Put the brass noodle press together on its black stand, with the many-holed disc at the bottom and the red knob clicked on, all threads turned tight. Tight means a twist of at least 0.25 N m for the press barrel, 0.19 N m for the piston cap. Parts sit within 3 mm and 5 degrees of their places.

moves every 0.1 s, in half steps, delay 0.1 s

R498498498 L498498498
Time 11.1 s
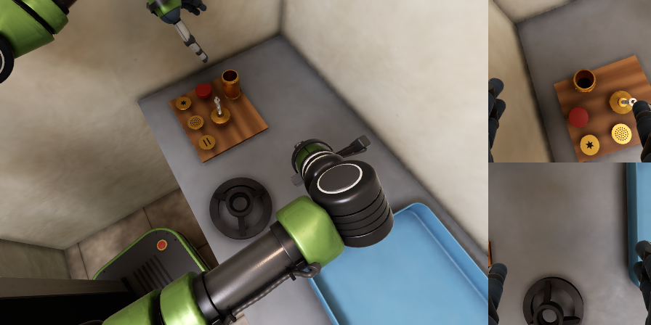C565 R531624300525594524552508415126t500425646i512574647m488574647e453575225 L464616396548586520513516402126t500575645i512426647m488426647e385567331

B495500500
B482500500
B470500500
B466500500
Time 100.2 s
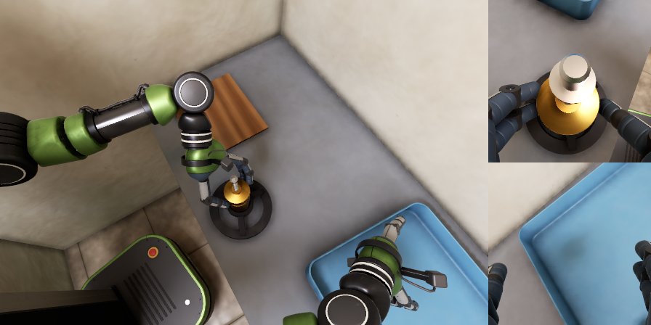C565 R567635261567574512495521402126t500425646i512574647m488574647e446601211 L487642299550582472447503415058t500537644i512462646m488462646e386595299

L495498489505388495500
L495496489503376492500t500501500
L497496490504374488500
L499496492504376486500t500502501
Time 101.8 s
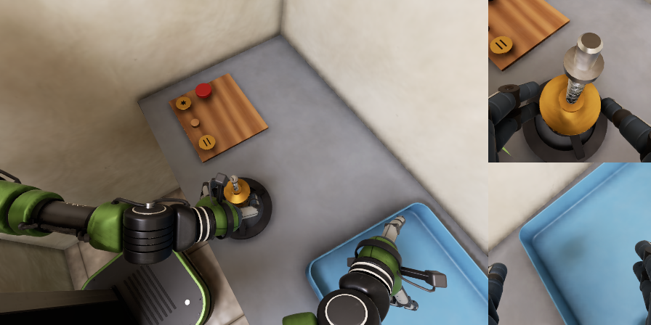C565 R567635261567574512495521402126t500425646i512574647m488574647e446601211 L487642297523574563594500466061t500540645i512462646m488462646e372601282

L498498500t500495500i500505500m500505500
L498498500500502500500
L496498501500508500500t500495500i500504500m500504500
L496500503500516500500t500483496i500512498m500512498
L494502503500540500500t500472491i500521495m500521495
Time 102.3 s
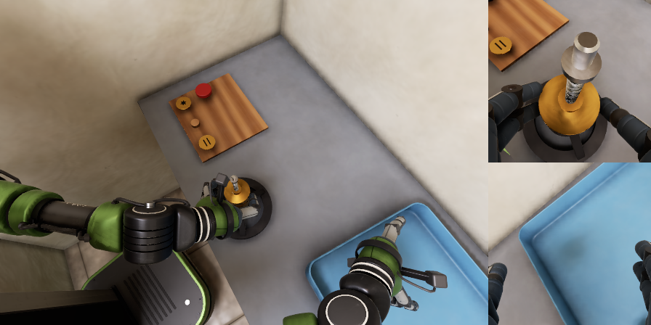C565 R567635261567574512495521402126t500425646i512574647m488574647e446601211 L487642297524574562593500464055t500537645i512465646m488465646e371601283

L491502505500562500500t500471491i500521495m500522495
L489502507500578500500t500476494i500519496m500519496
L489502509498584500500t500480495i500516497m500516497
L491502509498586500500t500483496i500513497m500514497
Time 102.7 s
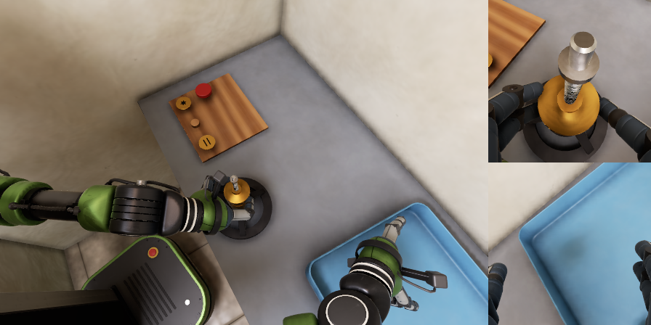C565 R567635261567574512495521402126t500425646i512574647m488574647e446601211 L487642297544575550575501433052t500535645i512466646m488466646e362603286

L493502509498590500500t500485497i500511498m500511498
L494502511500604500500t500486497i500510498
L496502512498622500500m500510499
L498502512498634498500t500484497
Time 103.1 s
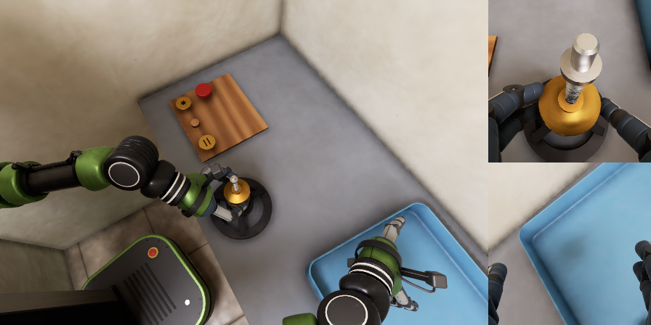C565 R567635261567574512495521402126t500425646i512574647m488574647e446600211 L487642298561575525536501407052t500536645i512466646m488466646e361603288

L500500512496638497500t500483497i500511498m500511498
L500500512496628499500i500512498m500512498
L503498510498610502500
L501498506498574502500
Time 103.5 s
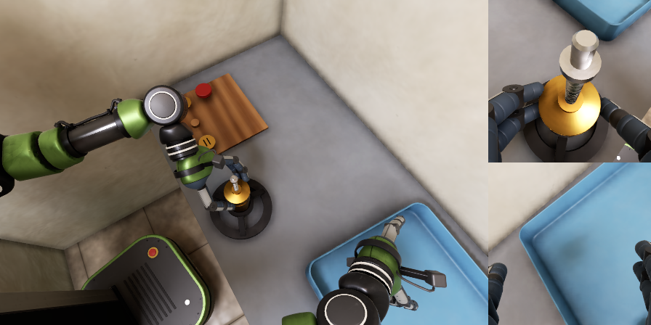C565 R567635261567574512495521402126t500425646i512574647m488574647e446600211 L487642299562574473459501409052t500536644i512466646m488466646e379598298

hold
hold
hold
hold
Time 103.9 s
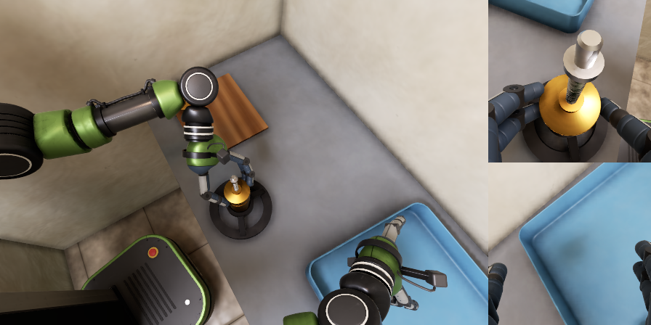C565 R567635261567574512495521402126t500425646i512574647m488574647e446601211 L487642299550574454432500426052t500536645i512467646m488466646e392592304

Lt500486498i500509499m500509499
L498500500502496500500t500495500i500503500m500504500
L496500497502486500500t500501500i500499500m500499500
L496500497500468500500t500502500i500498500m500498500
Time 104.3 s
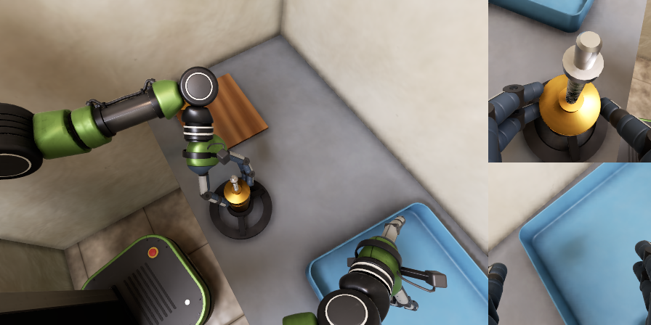C565 R567635261567574512495521402126t500425646i512574647m488574647e446601211 L487642299550574455433500426054t500537645i512466646m488466646e392592304

L495500493500436500500t500503500i500497500m500497500
L495500491500406500500
L494498487500384500500
L493496489500374498500i500498500m500498500
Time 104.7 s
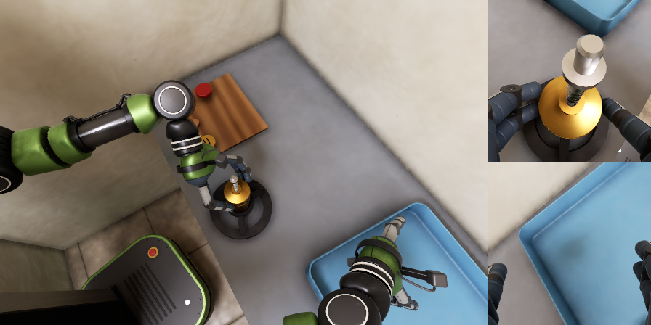C565 R567635261567574512495521402126t500425646i512574647m488574647e446601211 L487643299562575479467501406059t500540645i512463646m488463646e380598298

L493496489500376498500
L497496492501382496500
L501496492501394496500
L503496492501404496500
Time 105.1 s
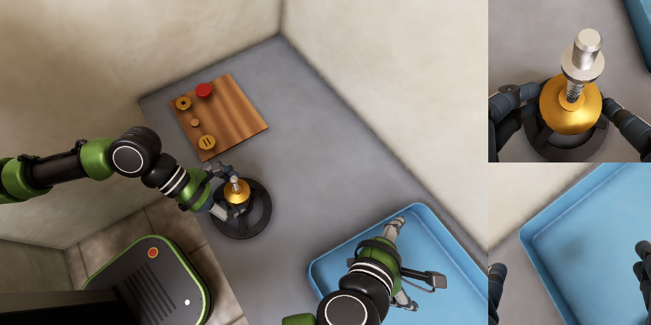C565 R567635261567574512495521402126t500425646i512574647m488574647e446601211 L486643298560576526539501408061t500540645i512462646m488462646e361603288

L505494491501410496500
L503496490501412496500
L505496493501412496500
L503494494501424496500
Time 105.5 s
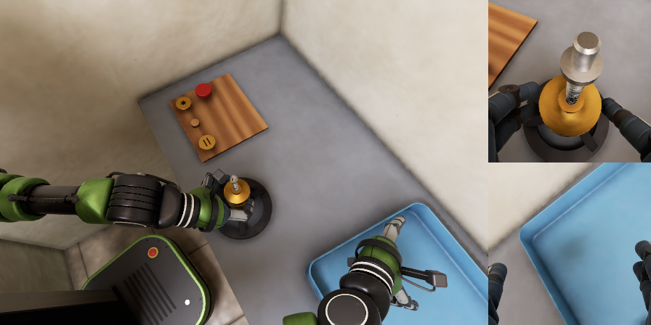C565 R567635261567574512495521402126t500425646i512574647m488574647e446601211 L487642297535575556584501446061t500540645i512462646m488462646e367602284

L502494498500450498500
hold
hold
hold
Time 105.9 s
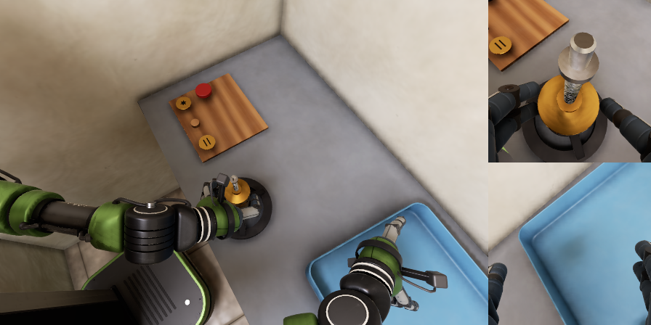C565 R567635261567574512495521402126t500425646i512574647m488574647e446601211 L487642297522575563594500466061t500540645i512462646m488462646e373601282

hold
hold
Lt500497500i500503500m500503500
L498498500500502498500t500495500i500505500m500505500
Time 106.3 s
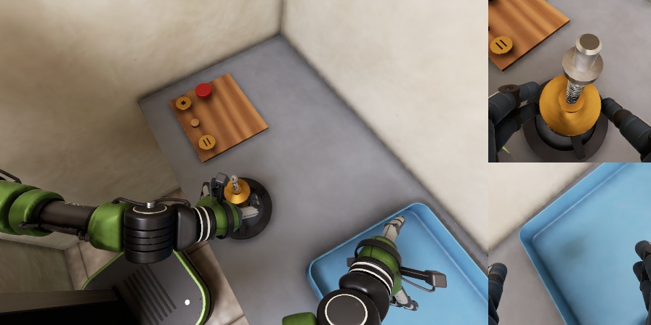C565 R567635261567574512495521402126t500425646i512574647m488574647e446601211 L487642297522575563594500466060t500540645i512462646m488462646e373601282

L498498500500508498500
L496500501500516500500t500489498i500508499m500508499
L494502503500540500500t500477494i500517497m500518497
L491502505500562502500t500468489i500525493m500525493
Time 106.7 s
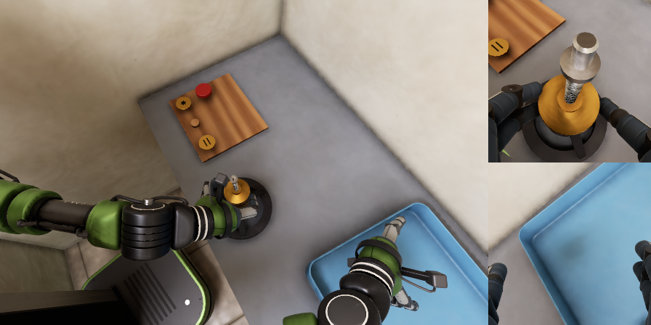C565 R567635261567574512495521402126t500425646i512574647m488574647e446601211 L487642297526574561592500460054t500535645i512465646m488465646e371601283

L491502507500578500500t500472492i500523495m500523495
L491502509500584500500t500474493i500522495m500521495
L493502509498586498500t500478494i500519496m500518496
L495502509498590500500t500481496i500516497m500515497
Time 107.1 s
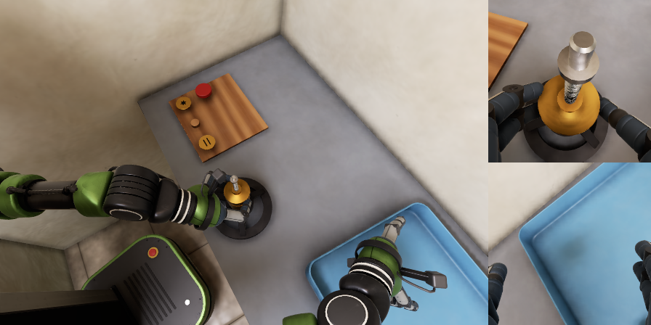C565 R567635261567574512495521402126t500425646i512574647m488574647e446600211 L487642298552575541560501420052t500535644i512466646m488466646e361603286

L494502511498604500500t500482497i500514498m500514498
L496502512498622500500t500483497
L500502512498634498500i500513498m500513498
L502502512498638498500
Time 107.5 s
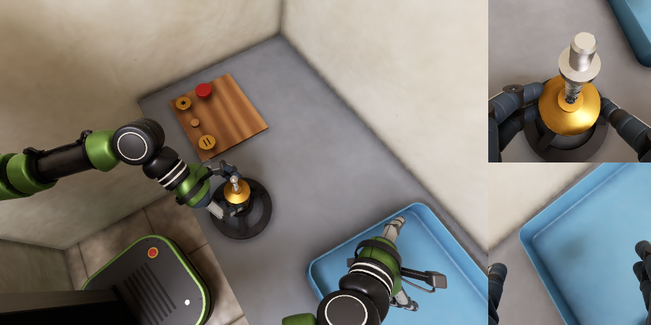C565 R567635261567574512495521402126t500425646i512574647m488574647e446600211 L487642298566575499497501400052t500535645i512466646m488466646e368602291

L503500510498628500500t500483497
L503498508498610502500
L501498504498572502500
L500498500498538502500
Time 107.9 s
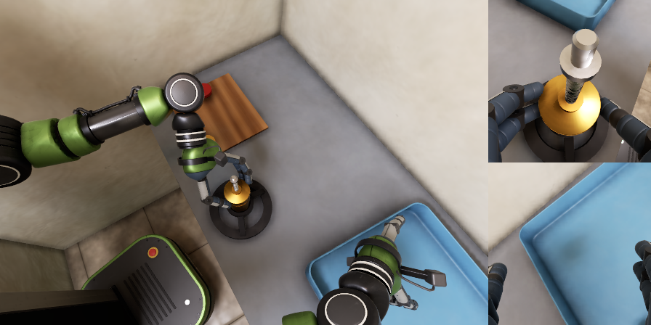C565 R567635262567574512495520402126t500425646i512574647m488574647e446601211 L487642299552574457436501423052t500536645i512466646m488466646e389593303

L498498498500512502500
hold
hold
L500500498t500487498i500510499m500510499
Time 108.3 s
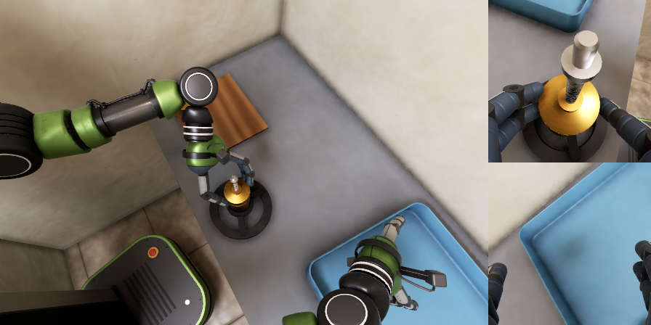C565 R567635261567574512495521402126t500425646i512574647m488574647e446601211 L487642299549574455432500426052t500535645i512466646m488466646e392592304

L500500498500496500500t500495499i500504499m500504499
L498500498500486500500t500501500i500499500m500499500
L499500496500468500500t500502500i500498500m500498500
L497500492500436500500t500503500i500497500m500497500
L495500489500406500500
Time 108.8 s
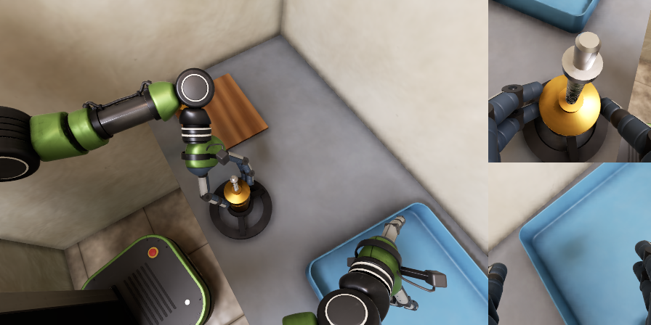C565 R567635261567574512495521402126t500425646i512574647m488574647e446601211 L487642299553574458438500422056t500538645i512465646m488464646e389594302

L493500489500384500500
L491498489500374500500i500498500
L493496491500376500500m500499500
L497496492500382498500
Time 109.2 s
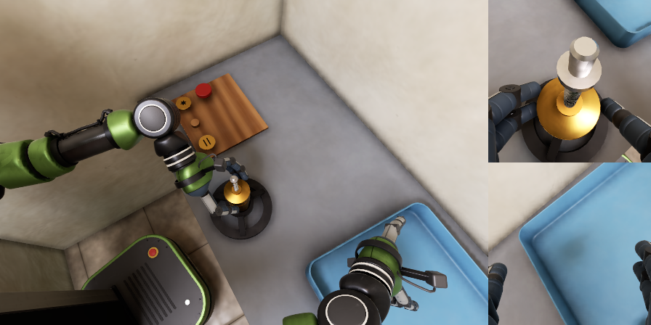C565 R567635261567574512495521402126t500425646i512574647m488574647e446601211 L487643298566575497495501400060t500540645i512462646m488462646e369601292

L501496492501392496500
L503496490501402496500
L503494490501410496500
L503494490501414496500
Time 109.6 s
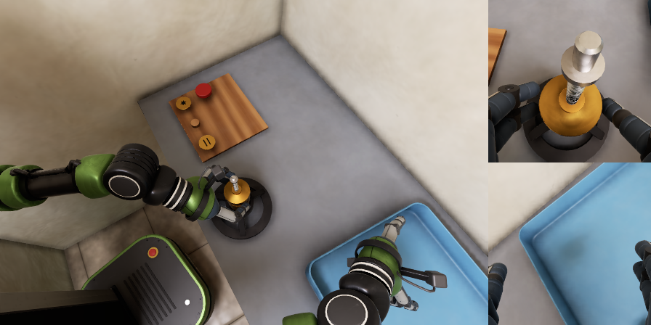C565 R567635261567574512495521402126t500425646i512574647m488574647e446600211 L487643298553575539558501419061t500540645i512462646m488462646e361603287

L505496493501412496500
L505496495501424496500
L502494498500450498500
hold
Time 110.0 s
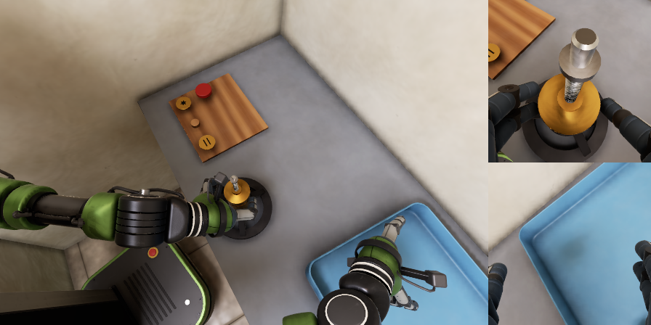C565 R567635261567574512495521402126t500425646i512574647m488574647e446601211 L487642297526575561592500461061t500540645i512462646m488462646e372601283

hold
hold
hold
hold
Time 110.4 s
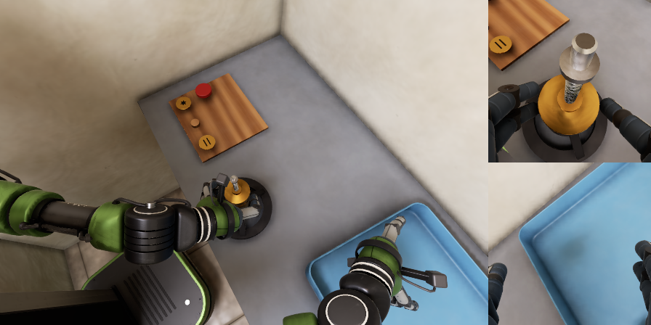C565 R567635261567574512495521402126t500425646i512574647m488574647e446601211 L487642297522575563594500466061t500540645i512462646m488462646e373601282

Lt500497500i500503500m500503500
L498500500500502498500t500495500i500505500m500505500
L498500502500508498500i500503500m500503500
L496500501500516500500t500481496i500515498m500515498
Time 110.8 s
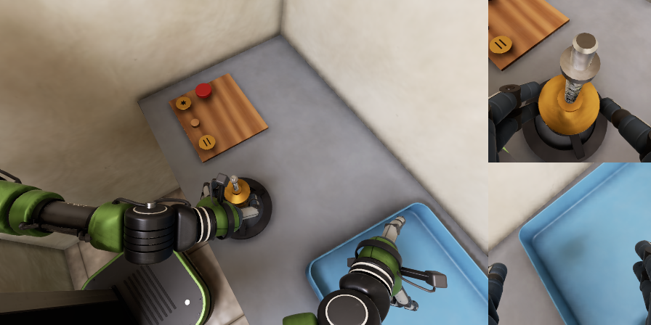C565 R567635261567574512495521402126t500425646i512574647m488574647e446601211 L487642297523575563594500466057t500537645i512464646m488463646e373601282

L494502503500538500500t500467489i500526494m500526494
L491502505500562502500t500465487i500528492m500529492
L491502507500578500500t500472491i500524494m500524494
L491502509500586500500t500477494i500519496m500519496
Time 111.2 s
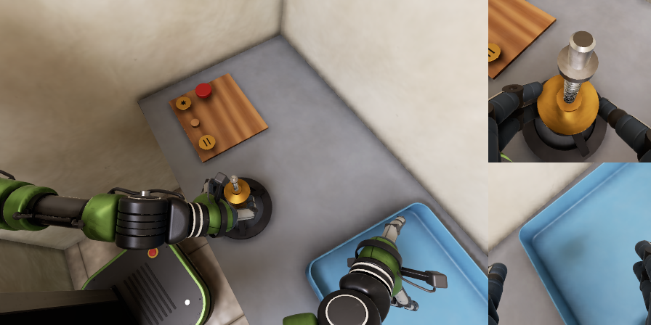C565 R567635261567574512495521402126t500425646i512574647m488574647e446601211 L487642297534575557586501448051t500534644i512465646m488465646e367602284

L491502509500586498500t500481495i500516496m500516497
L492502511500590498500t500484497i500514497m500514498
L494504511498604500500t500485497i500512498m500512498
L496502512498620500500
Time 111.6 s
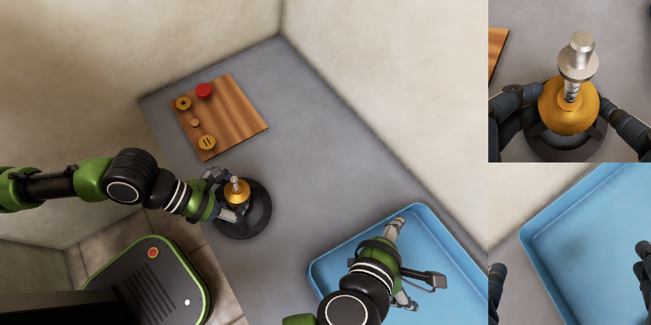C565 R567635261567574512495521402126t500425646i512574647m488574647e446600211 L487642298560575529543501410052t500535644i512466646m488466646e360603288

L498502512498634500500
L502502512498638500500
L503500510498628500500
L503500508498610502500
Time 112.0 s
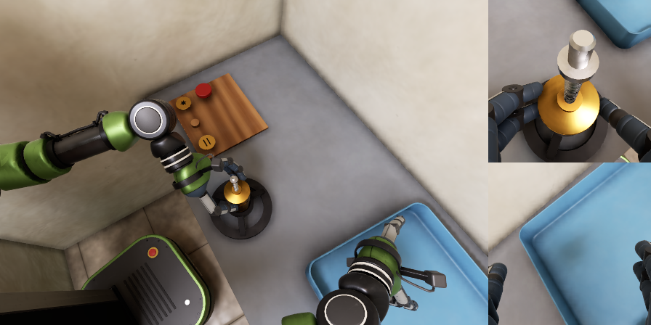C565 R567635261567574512495521402126t500425646i512574647m488574647e446600211 L487642298563574479468501405053t500535644i512466646m488465646e379598298

L501498504498574502500
hold
Lt500483497i500513498m500513498
hold
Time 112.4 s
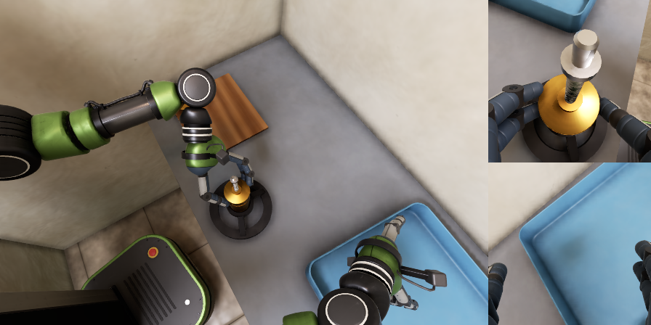C565 R567635262567574512495520402126t500425646i512574647m488574647e446601211 L487642299550574455433500426053t500535644i512466646m488466646e391592303

hold
Lt500487497i500511498m500511498
L500500498500496500500t500495499i500504499m500504499
L498500498500486500500t500501500i500499500m500499500
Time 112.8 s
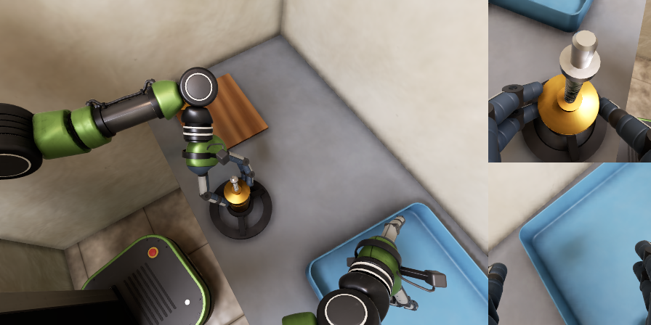C565 R567635261567574512495521402126t500425646i512574647m488574647e446601211 L487642299549574455432500426053t500535644i512465646m488465646e392592304

L497500496500468500500t500502500i500498500m500498500
L497500494500436500500t500503500i500497500m500497500
L495500489502406500500t500502500
L494500487500384500500m500499500
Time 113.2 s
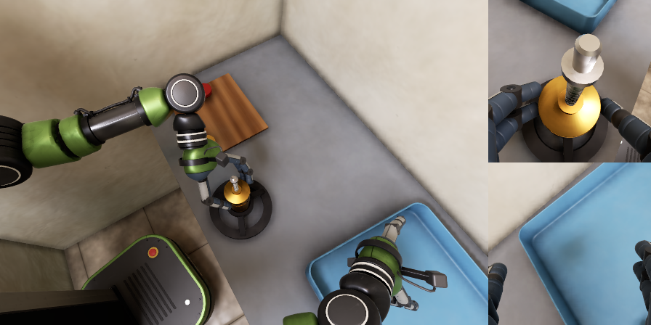C565 R567635261567574512495521402126t500425646i512574647m488574647e446601211 L487643299559575468452500412058t500538644i512463646m488463646e385596300

L493498489500374500500
L495498491500376498500i500499500
L497496492500382498500
L501496492501392496500
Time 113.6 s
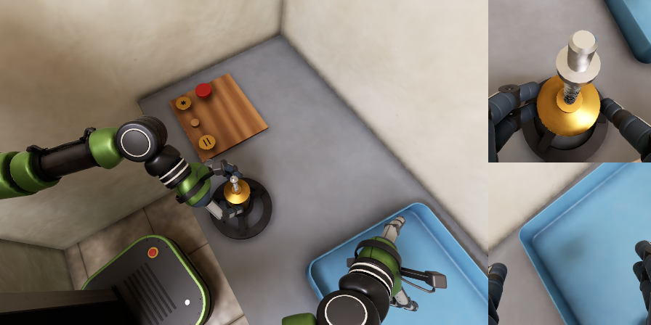C565 R567635261567574512495521402126t500425646i512574647m488574647e446601211 L487643298564576516523501403060t500539644i512462646m488462646e364602289

L503496492501402496500t500501501m500500501
L505496491501410496500
L503496490501414496500
L505496493501412496500
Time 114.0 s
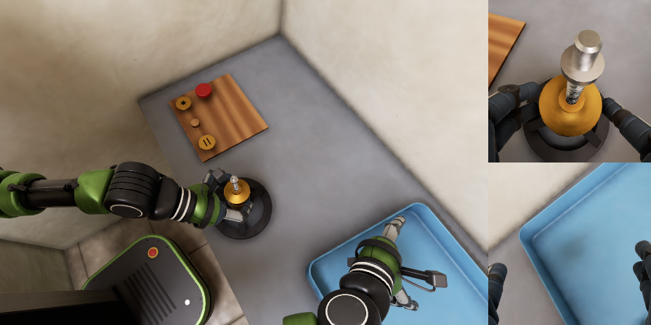C565 R567635261567574512495521402126t500425646i512574647m488574647e446600211 L487643298545575549573501432061t500540645i512462646m488462647e362603286

L505494495501424496500
L502494498501450496500
L498496500m500499500
hold
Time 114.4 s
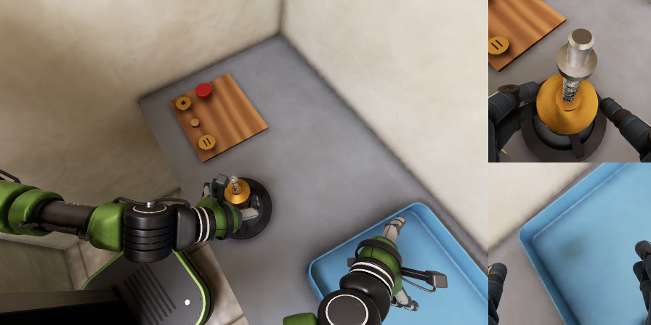C565 R567635261567574512495521402126t500425646i512574647m488574647e446601211 L488642297523574563594500465061t500540645i512462646m488462647e372601283

hold
hold
hold
Lt500497500i500503500m500503500
L498498500500502500500t500495500i500505500m500505500
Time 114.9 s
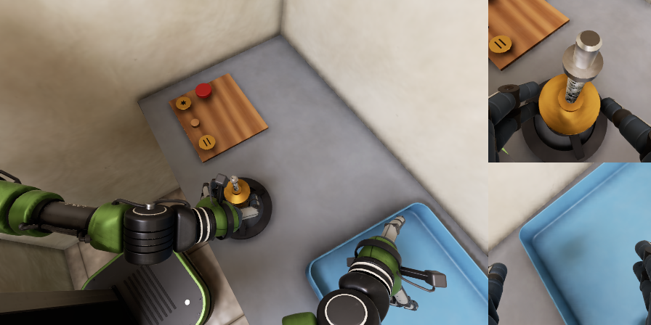C565 R567635261567574512495521402126t500425646i512574647m488574647e446601211 L487642297523574563594500466062t500540645i512462646m488461647e373601282

L498498502500508500500t500495500
L496500503500516500500t500495499m500504499
L494502503500538500500t500484496i500513498m500513497
L491502505500560502500t500473492i500522495m500522495
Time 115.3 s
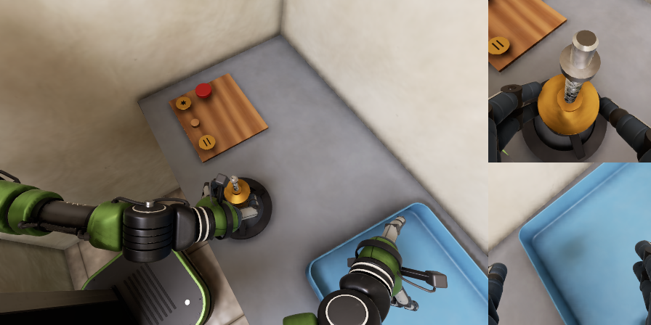C565 R567635261567574512495521402126t500425646i512574647m488574647e446601211 L487642297525574562593500462055t500536645i512464646m488464647e371601283

L491502507500576500500t500472491i500522495m500522495
L491500507500584500500t500474493
L491500509500586498500t500478495i500518497m500518497
L493500509500588498500t500482496i500515497m500515497
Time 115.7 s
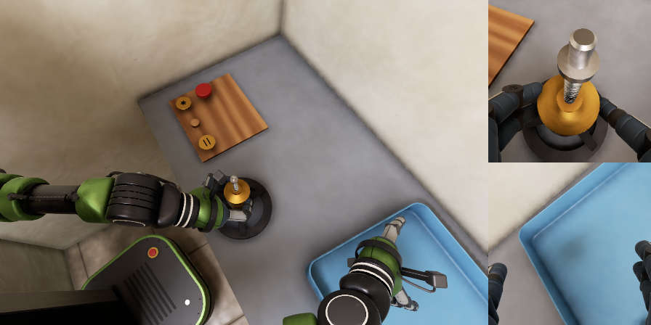C565 R567635261567574512495521402126t500425646i512574647m488574647e446601211 L487643297546575548571501429051t500534644i512466646m488466646e362603286

L495502509498600500500t500484497i500513498m500513498
L496502512498618500500t500485497i500512498m500512498
L498500512498634500500t500486497i500511498m500511498
L500500512498640500500
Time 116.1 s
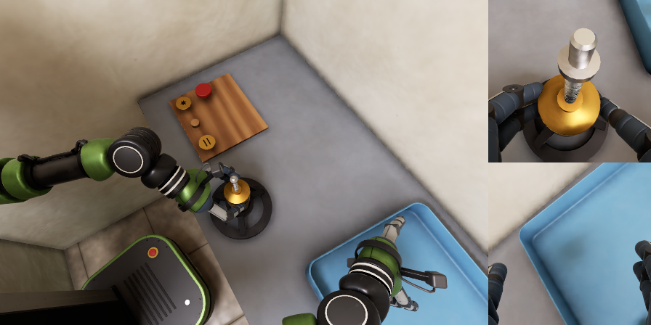C565 R567635261567574512495521402126t500425646i512574647m488574647e446600211 L487643298565575514520501402052t500535645i512466646m488466646e362602289

L501498510498630500500
L501498508498612502500t500485497i500512498m500512498
L501498506498576502500
hold
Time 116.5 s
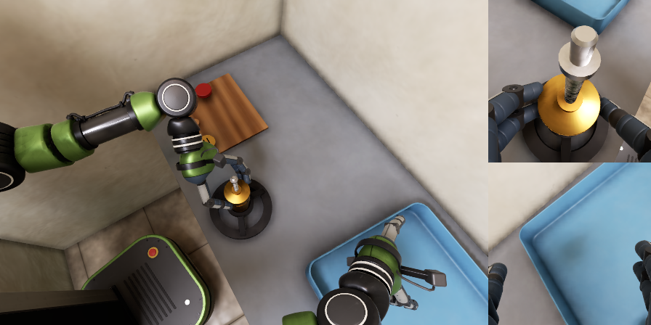C565 R567635262567574512495520402126t500425646i512574647m488574647e446601211 L487643299557574464446501416052t500535645i512466646m488465646e384596300

L498498500500514502500
hold
hold
Lt500486498i500511499m500511499
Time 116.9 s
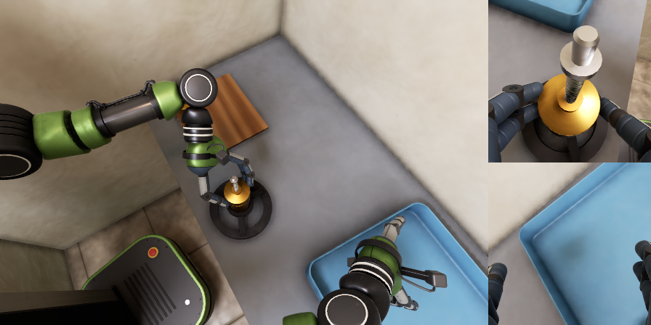C565 R567635261567574512495521402126t500425646i512574647m488574647e446601211 L487643299550574454432500426052t500535645i512466646m488465646e391592304

L498498498500496502500t500494499i500505499m500505499
L496498497500486502500t500501500i500499500m500499500
L497498496500468500500t500502500i500498500m500498500
L495500493500436500500t500503500i500497500m500497500
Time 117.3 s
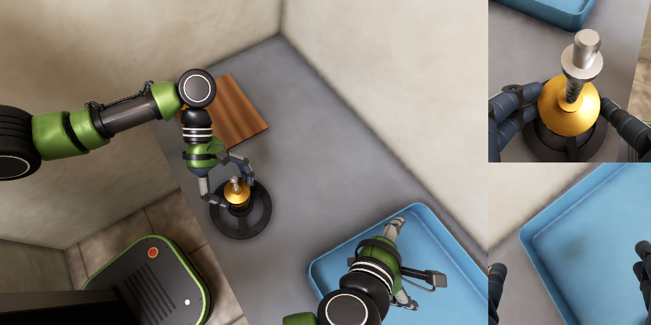C565 R567635261567574512495521402126t500425646i512574647m488574647e446601211 L487643299551574457436500423055t500537645i512465646m488464646e391593303

L493500491500406500500
L493498489500384500500
L493496489500374500500i500498500
L495496489500376498500
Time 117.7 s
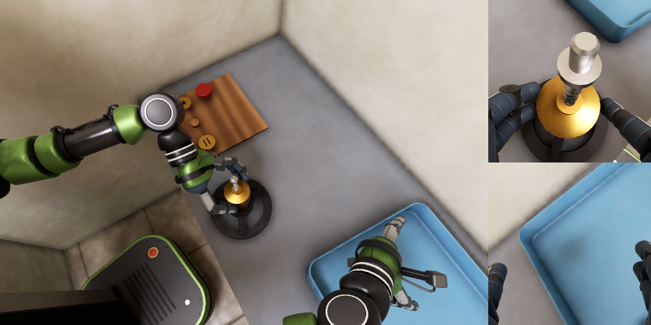C565 R567635261567574512495521402126t500425646i512574647m488574647e446601211 L487643298565575491485500401059t500539645i512463646m488462646e374600294

L497496492500382498500
L501496492501394496500
L503496492501402496500
L505496493501410496500t500501500
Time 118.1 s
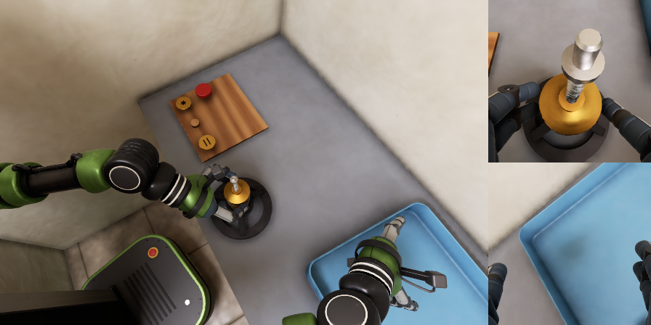C565 R567635261567574512495521402126t500425646i512574647m488574647e446600211 L487643298556575535552501415060t500539645i512461646m488462646e360603287

L505496493500412498500
L505496493500412498500
L505494495502424498500
L502494498503450496500
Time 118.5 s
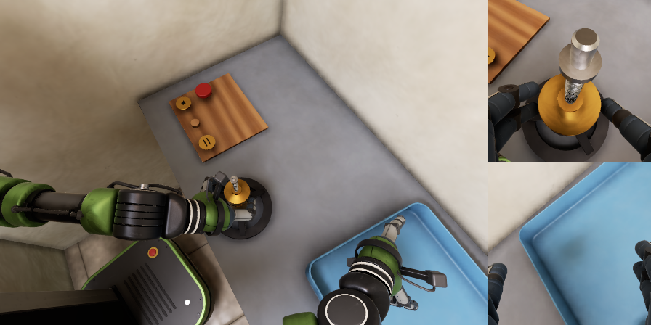C565 R567635261567574512495521402126t500425646i512574647m488574647e446601211 L487643297531575559588501452061t500540645i512461646m488462646e367602284

hold
hold
hold
hold
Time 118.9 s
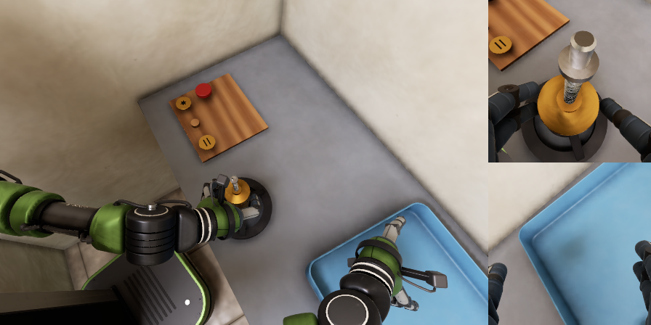C565 R567635261567574512495521402126t500425646i512574647m488574647e446601211 L487642297522574563594500466061t500540645i512461646m488462646e373601282

hold
Lt500497500i500503500m500503500
L498498500500502500500t500495500i500505500m500505500
L496498499500508500500
